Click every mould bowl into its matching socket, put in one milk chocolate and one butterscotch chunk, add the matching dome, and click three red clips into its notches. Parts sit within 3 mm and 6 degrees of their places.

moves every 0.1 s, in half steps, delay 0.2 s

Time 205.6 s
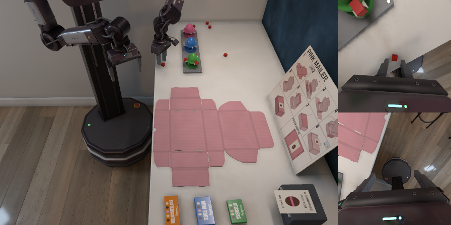C549 R452684462500600500413500450110e374659496 L487724533500600500439500421033e524614588

L496502501499500498466
hold
hold
hold
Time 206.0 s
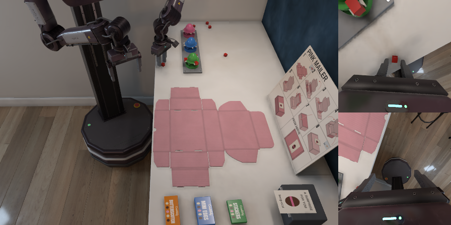C549 R452684462500600500413500450110e374659496 L487725533500600500439500421033e523614588

hold
hold
L498496501
L500486503500498500500
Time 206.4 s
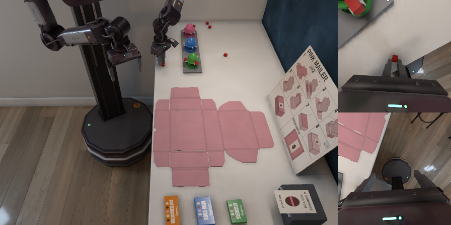C549 R452684462500600500413500450110e374659496 L487725533500600500439500421014e523614588

L504472507500496500500
L517450527500486500500
L533432548500472500500
L553442573500458500500
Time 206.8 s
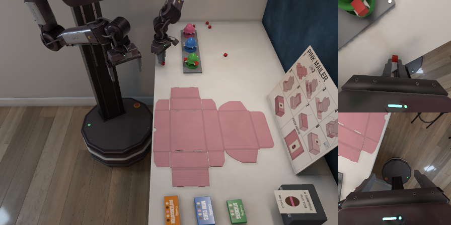C549 R452684462500600500413500450110e374659496 L488720535500600500441500419014e525607590

L566466591500448500500
L571484597500444500500
L568496591498446501500
L554508574500458500500
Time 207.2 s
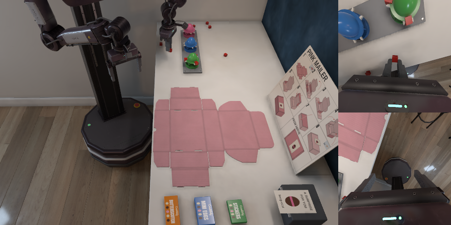C549 R452684462500600500413500450110e374659496 L501710552500600500471500404014e528578591

L536518553500472500500
L517522527500484500500
L503520510
L498512501
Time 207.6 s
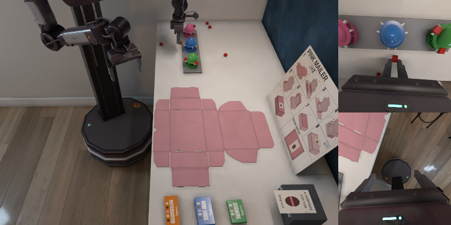C549 R452684462500600500413500450110e374659496 L512713566500600500500500400014e528573590

hold
hold
hold
hold
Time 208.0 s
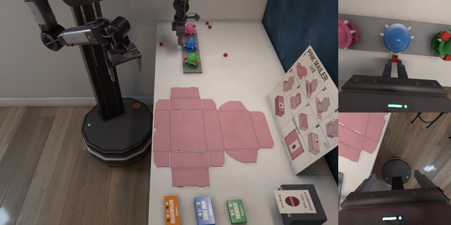C549 R452684462500600500413500450110e374659496 L512715566500600500501500400014e528575590

L500498500
L503498500
L511498501
L517498502
L520498502
L521498500
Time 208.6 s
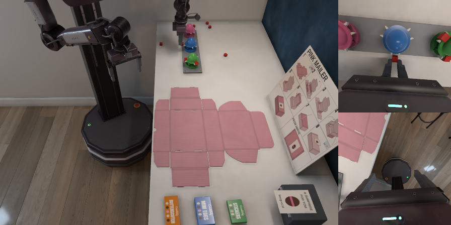C549 R452684462500600500413500450110e374659496 L514715566500600500501500400014e528574590

L524498501500500497500
L524500501
L527500501
L528500503
